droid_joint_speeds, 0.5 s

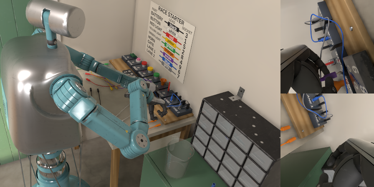R joints 50 32 -54 117 12 -103 35, 502 -199 134, 7 -42 -91, 99 16 0, 12, tips 18 28 107, 17 66 108, 6 44 75. L joints 56 17 -73 80 -15 -62 11, 649 115 90, 63 60 -49, -70 72 -2, 1, tips 18 -35 106, 18 -56 109, 7 -45 63. Torso joints 317. Base. Camera -137 -1006 994, 44 69 -58, 87 -48 9

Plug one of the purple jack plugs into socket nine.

[0.00, 0.00, 0.00, 0.00, 0.00, 0.00, 0.00, 0.88, 0.000, 0.000, 0.000, 0.000, 0.000, 0.000, 0.000, 0.000, 0.000, -0.04, -0.01, 0.01, -0.07, -0.07, 0.09, 0.09, 1.00, 0.000, -0.002, -0.001, 0.001, 0.002, -0.001, 0.000, 0.000, 0.000, 0.000, 0.000, 0.000, 0.000]
